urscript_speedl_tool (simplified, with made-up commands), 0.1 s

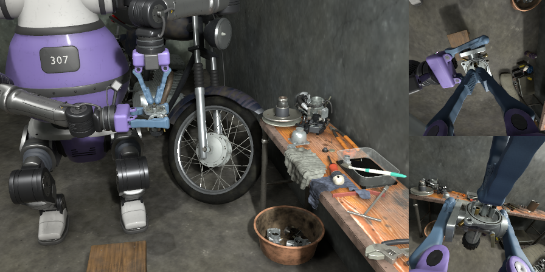R -115 411 1024, 100 0 9, 9 0 -100, 84. L -136 362 1018, -1 100 -1, 99 1 14, 0. Camera 615, -1 42 91, 100 3 0

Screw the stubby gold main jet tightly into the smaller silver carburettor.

right: speedl(in_tool([0.000, 0.000, 0.000, 0.00, 0.00, 0.00]), a=5)
right: rq_move(65)
left: speedl(in_tool([0.000, 0.000, 0.000, 0.01, -0.03, 2.23]), a=5)
left: rq_move(255)
